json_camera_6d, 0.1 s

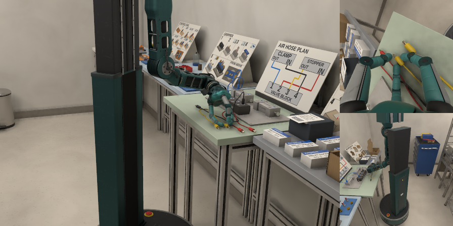R 227 35 1555, 22 87 -43, -23 48 85, 24, tips 0 -20 152, 18 10 153, -18 10 152. Base. Camera 535, 1 -95 -31
{"arm": {"position": [0.227, 0.035, 1.555], "rotation": [-0.949, 0.089, -0.303, -0.226, 0.477, 0.850], "gripper": 0.024, "thumb": [0.000, -0.020, 0.152], "index": [0.018, 0.010, 0.153], "middle": [-0.018, 0.010, 0.152]}, "base": [0.000, 0.000, 0.000]}

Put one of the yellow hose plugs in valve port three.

{"arm": {"position": [0.227, 0.035, 1.556], "rotation": [-0.949, 0.089, -0.303, -0.227, 0.475, 0.850], "gripper": 0.023, "thumb": [0.000, -0.018, 0.152], "index": [0.016, 0.009, 0.153], "middle": [-0.016, 0.009, 0.152]}, "base": [0.000, 0.000, 0.000]}
